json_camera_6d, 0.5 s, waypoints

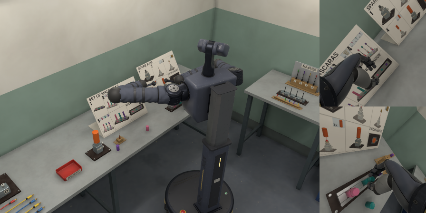R 145 -96 2504, 0 80 60, 19 -59 79, 16, tips 15 31 124, 24 62 126, 6 61 125, -10 43 56, -22 41 51. L -154 -43 2307, 1 81 59, 45 52 -72, 31, tips 15 -24 125, 24 -70 125, 7 -70 125, -10 -41 66, -22 -39 60. Base. Camera 1494, 0 -81 -59
{"right": {"position": [0.145, -0.096, 2.504], "rotation": [-0.981, -0.118, 0.154, 0.194, -0.586, 0.787], "gripper": 0.016, "thumb": [0.015, 0.031, 0.124], "index": [0.024, 0.062, 0.126], "middle": [0.006, 0.061, 0.125], "ring": [-0.010, 0.043, 0.056], "little": [-0.022, 0.041, 0.051]}, "left": {"position": [-0.154, -0.043, 2.307], "rotation": [0.892, -0.272, 0.362, 0.453, 0.525, -0.721], "gripper": 0.031, "thumb": [0.015, -0.024, 0.125], "index": [0.024, -0.070, 0.125], "middle": [0.007, -0.070, 0.125], "ring": [-0.010, -0.041, 0.066], "little": [-0.022, -0.039, 0.060]}, "base": [0.000, 0.000, 0.000]}

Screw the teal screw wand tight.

{"right": {"position": [0.147, -0.097, 2.503], "rotation": [-0.630, 0.449, -0.633, -0.776, -0.378, 0.505], "gripper": 0.026, "thumb": [0.015, 0.026, 0.124], "index": [0.024, 0.068, 0.126], "middle": [0.006, 0.067, 0.125], "ring": [-0.010, 0.041, 0.063], "little": [-0.021, 0.039, 0.059]}, "left": {"position": [-0.153, -0.043, 2.307], "rotation": [0.892, -0.271, 0.363, 0.453, 0.525, -0.721], "gripper": 0.031, "thumb": [0.014, -0.024, 0.125], "index": [0.024, -0.070, 0.125], "middle": [0.007, -0.070, 0.125], "ring": [-0.010, -0.040, 0.065], "little": [-0.021, -0.039, 0.060]}, "base": [0.000, 0.000, 0.000]}
